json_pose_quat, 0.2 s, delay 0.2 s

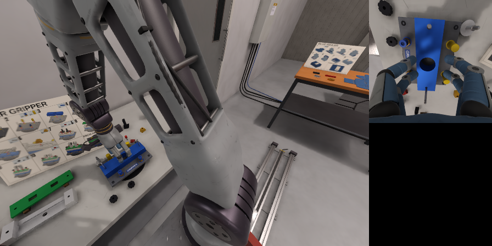R 697 83 90, 0 -2 -100, 99 10 0, 55, tips 18 -35 147, 18 36 146, -18 36 147, -18 -36 146. Base. Camera 258 129 564, 51 -54 -66, -73 -69 0
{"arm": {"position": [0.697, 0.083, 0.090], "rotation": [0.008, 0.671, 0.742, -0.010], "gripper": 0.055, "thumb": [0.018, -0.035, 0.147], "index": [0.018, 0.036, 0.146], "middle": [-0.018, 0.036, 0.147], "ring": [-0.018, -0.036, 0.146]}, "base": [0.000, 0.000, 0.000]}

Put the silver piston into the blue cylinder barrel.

{"arm": {"position": [0.762, 0.130, 0.101], "rotation": [-0.001, 0.385, 0.923, -0.005], "gripper": 0.027, "thumb": [0.018, -0.022, 0.147], "index": [0.018, 0.021, 0.146], "middle": [-0.018, 0.021, 0.147], "ring": [-0.018, -0.022, 0.147]}}
